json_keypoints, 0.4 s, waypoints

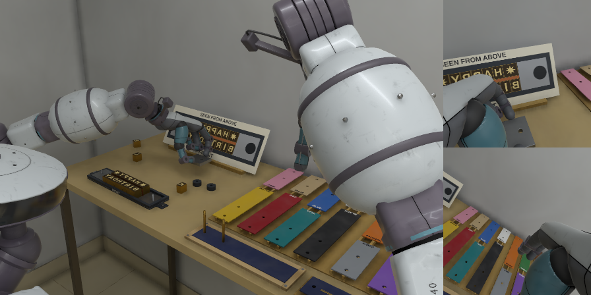R 651 -320 286, 0 0 -100, 100 0 0, 119, tips 21 -14 152, 30 130 154, 6 130 155. L 863 169 49, 1 -44 -90, -100 -5 2, 28, tips 24 -25 134, 24 -91 136, 9 -56 79. Base. Camera 25 -616 562, 71 59 -38, 64 -77 1
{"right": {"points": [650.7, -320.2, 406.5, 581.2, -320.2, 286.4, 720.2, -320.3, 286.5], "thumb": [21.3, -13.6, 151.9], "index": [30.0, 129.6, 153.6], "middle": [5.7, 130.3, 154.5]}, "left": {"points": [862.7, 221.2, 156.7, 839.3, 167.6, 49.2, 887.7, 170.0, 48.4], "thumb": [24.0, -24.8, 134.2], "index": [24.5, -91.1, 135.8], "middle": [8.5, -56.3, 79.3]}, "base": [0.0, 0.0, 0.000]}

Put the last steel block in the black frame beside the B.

{"right": {"points": [650.5, -320.2, 406.5, 581.1, -320.3, 286.5, 720.1, -320.3, 286.6]}, "left": {"points": [800.6, 215.8, 191.8, 784.2, 162.9, 84.1, 817.4, 164.4, 83.4], "thumb": [25.0, -37.9, 130.1], "index": [26.3, -78.1, 131.0], "middle": [8.5, -55.8, 79.6]}, "base": [-0.1, 0.1, 0.000]}
